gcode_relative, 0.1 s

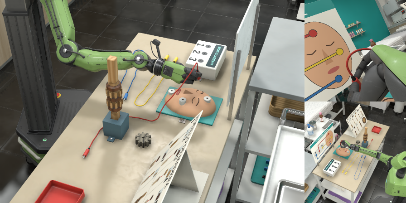R 658 -536 143, 92 20 -34, 31 -90 31, 2, tips 18 35 106, 19 58 107, 6 46 63, -10 44 56. Base. Camera 495 -1913 1155, -1 77 -64, 100 1 0

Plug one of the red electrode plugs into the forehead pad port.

G91 G1 X8.8 Y-9.0 Z-5.7 A2.8 B3.1 C-4.0 S0.0
